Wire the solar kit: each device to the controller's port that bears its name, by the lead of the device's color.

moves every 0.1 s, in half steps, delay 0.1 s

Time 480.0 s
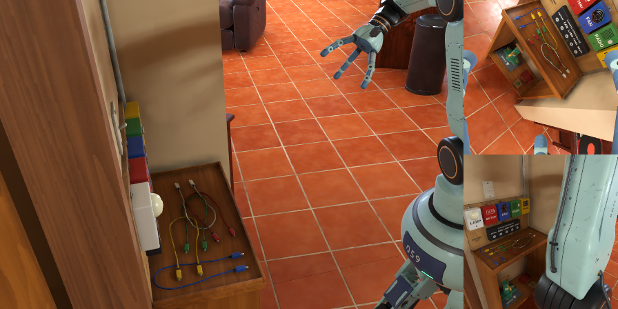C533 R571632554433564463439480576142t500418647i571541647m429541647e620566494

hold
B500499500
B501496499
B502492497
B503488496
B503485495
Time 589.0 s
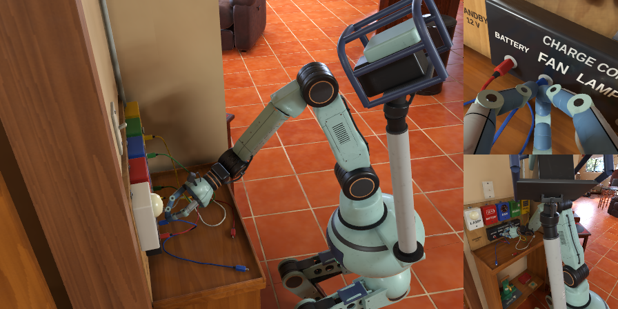C533 R441718503422535448455526586000t500489647i502501646m496506646e551636539

R496498502500500500500t500505497i500501497m500496497
R500496503t500497499i509506500m493501500
R503498502t500494500i512507502m490502502
R509498501t500493501i509506502m492502502
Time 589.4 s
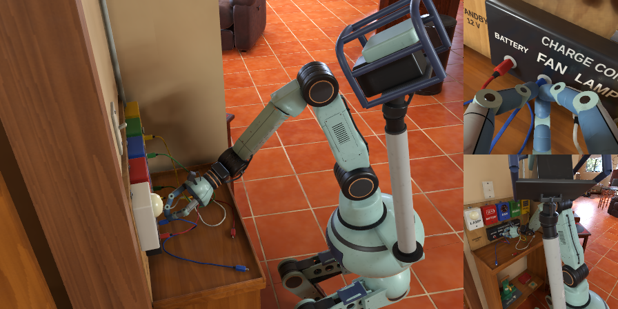C533 R441718504422535448455526585004t500488646i507504645m492506645e552635539

R509500501t500496500
R506500502t500499500
hold
R501502496t500501500
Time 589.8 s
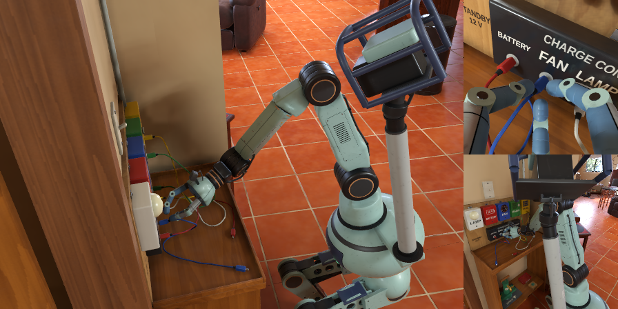C533 R442718504422535448455526586017t500483647i514508647m486508647e553635539

R501506488
R502506487
R500504493500502500500
hold
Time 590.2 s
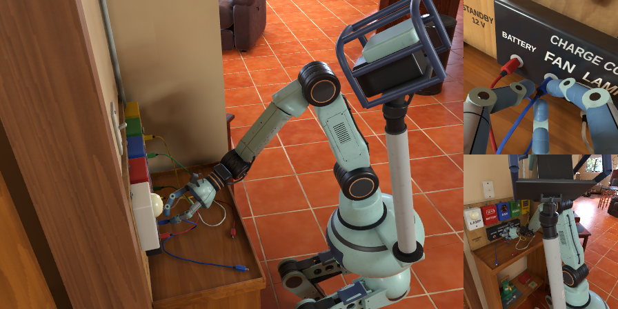C533 R442719502422535449455526586016t500484647i514508647m486508647e552635539

hold
Rt500501500i499499500m501499500
R500498500t500505500i495497500m505497500
R502496501
Rt500505500i495497500m505497500
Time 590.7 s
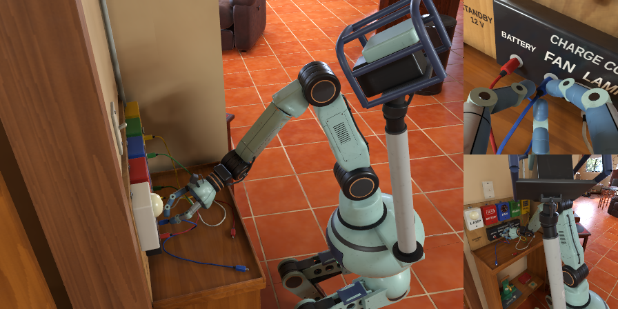C533 R442719502422535449456525586015t500484647i513508647m486508647e552635539

R500498503t500505500i495497499m501499499
R496500502t500505500i495497500
R492502501t500505500i495497500
R489504502t500501500i495497500
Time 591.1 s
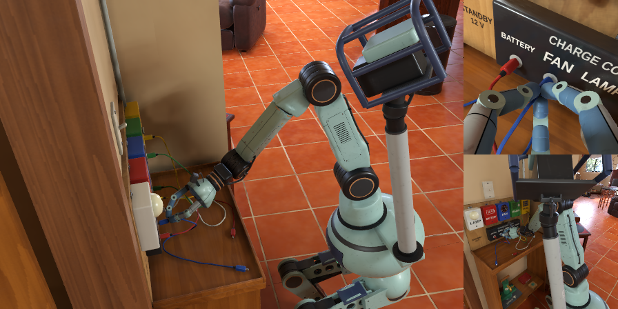C533 R442718502422535449456526586004t500491647i507504647m489506647e553635539

R488504504t500503499i498498499
R486504502t500509495i491495494m510496496
R483504503
R480504501t500509496
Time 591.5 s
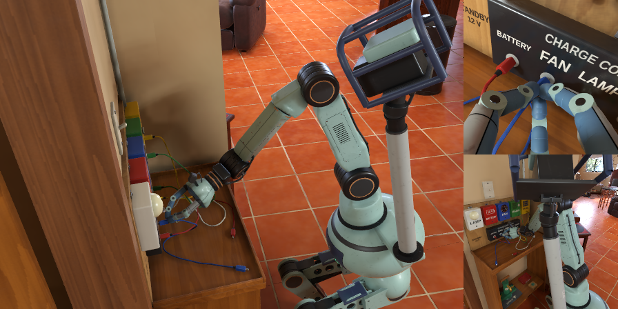C533 R441719503422536449456525586002t500491648i504503647m487505647e551635539

R480502498
hold
hold
hold
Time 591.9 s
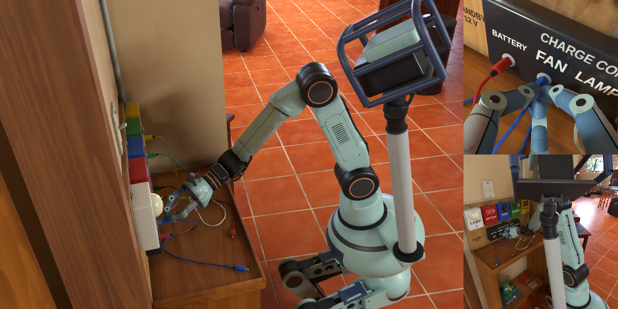C533 R440719504422536449455526586001t500492647i503504646m488505647e550636539

R496500499t500507496i496495496m508497496
R504498501t500502498i501498498m505499498
R510498502t500493499i510504500m497503500
R518496503502498501500t500494500m498502501
R532482503505494503500t500489500i512506501m492505501
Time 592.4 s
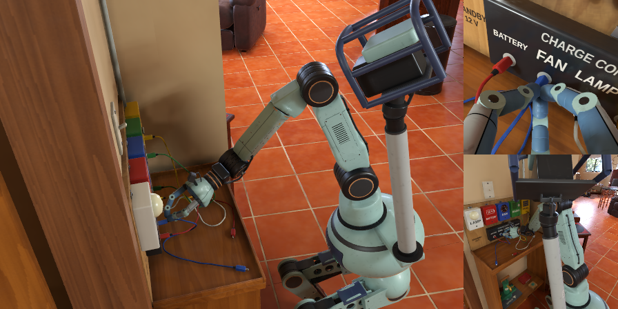C533 R441719504422535449456525586003t500490646i506504646m490505646e552635539

R548464505513490509500
R564448496537474521500
R569442485559456531500
R562448478568448536500
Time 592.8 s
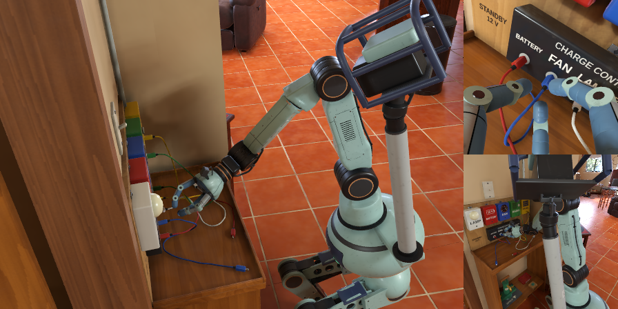C533 R451712504424536446446510583023t500480646i517510647m483510647e563631540

R554454472571444538500
R547460467568442538500
R543464467566440539500
R539468466560436540500
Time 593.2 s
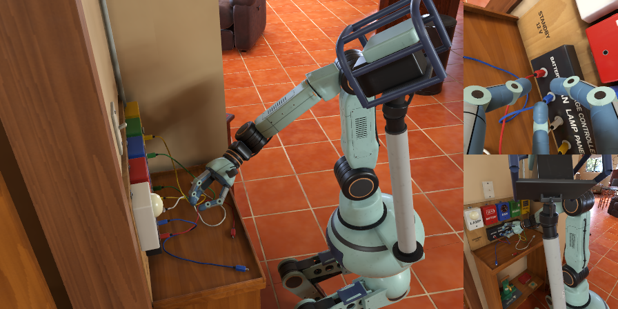C533 R464702498436546439424456547025t500479646i518510647m482510647e578628541

R537468465557432538500
R534470463555428534500
R532474461550424530500
R532480459545420522500
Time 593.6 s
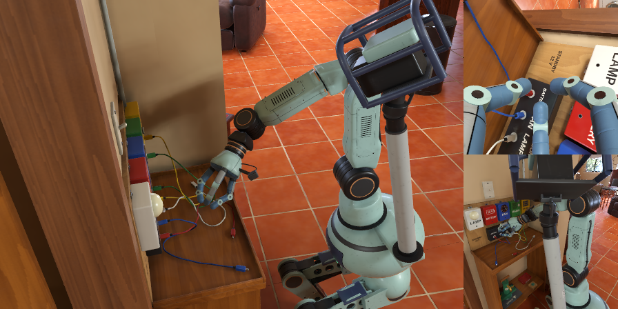C533 R472696491450557435431429492025t500479646i518510647m482510647e583628542

R531484456544416514500
R528494456541414504500
R527504458538416498500
R526518460535420488500
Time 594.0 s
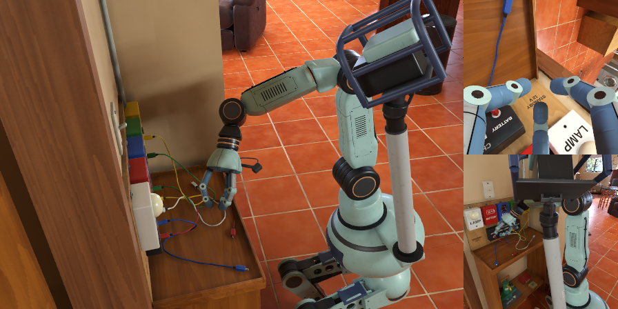C533 R480692481485576437471436429025t500479646i518510647m482510647e572629541

R522530462535426481500
R517546465534434475500
R517562468532444471500
R517584473524464470500
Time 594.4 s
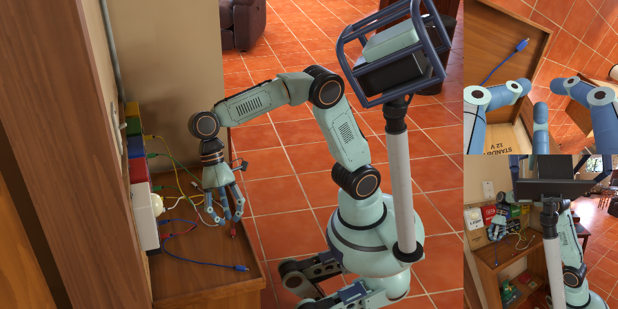C533 R486699474525589463511459409025t500479646i518510647m482510647e550637532

R515604479515484472500
R509606487512496476500
R506598492509498480500
R501574496508500486500
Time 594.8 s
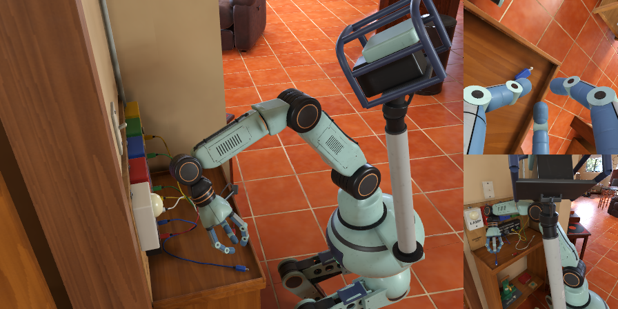C533 R490719470548586481519469407025t500479646i518510647m482510647e534648522

R501554498505500489500
R500528500
hold
R500500500
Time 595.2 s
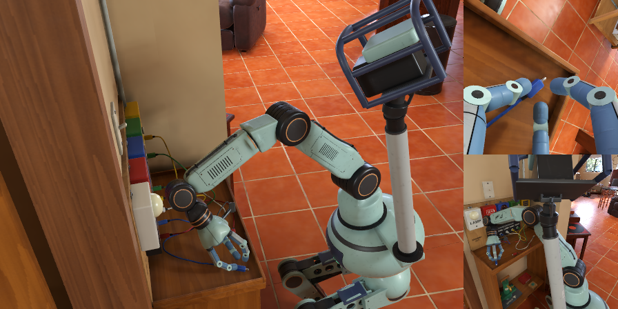C533 R490731469555582485517471406025t500479646i518510647m482510647e528654518

hold
hold
R501508498
R501514498501502498500
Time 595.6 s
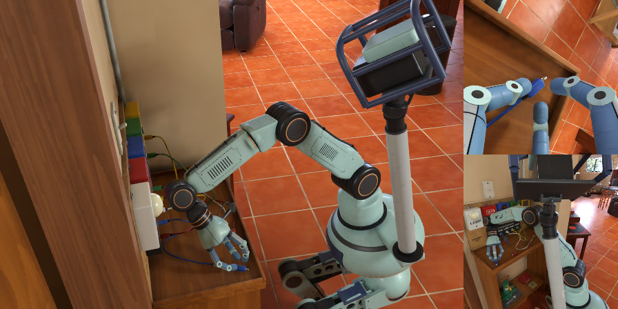C533 R490732469555582485517471406025t500479646i518510647m482510647e528654518

R501518498
R501518498
R501514498
R500510500
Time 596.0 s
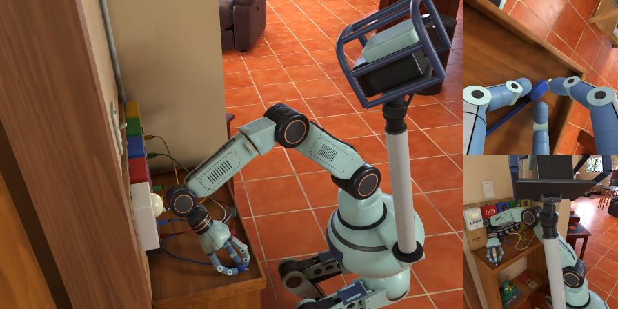C533 R490735469556582485516471406025t500479646i518510647m482510647e527655518

R500506500
hold
Rt500499501
hold
Rt500503501i495497500m504497500
Rt500504501
R498502499t500504501i495497500m504497500
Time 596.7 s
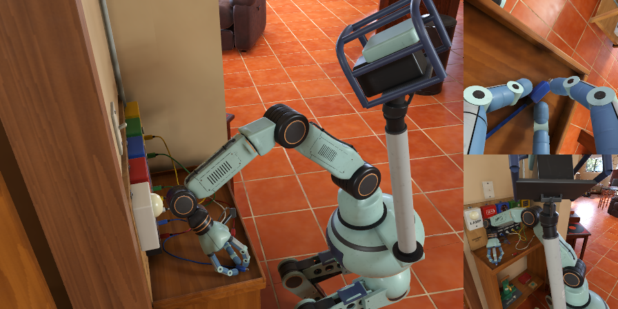C533 R490736469555582485516471406022t500481646i517510647m483510647e527655518

Rt500504500i495497500m505497500
R500502500t500501500i495497500m501499500
Ri495497500
Rt500501500i499499500m502498499
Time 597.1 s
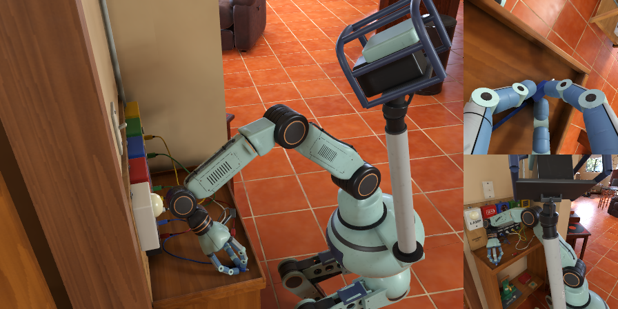C533 R490736469555582485516471406012t500485647i511506647m487508648e527655518

R500504500t500506498i494496496m508495496
Rt500507497i492496495m510494495
hold
Ri493496496m508494496
Ri495496497
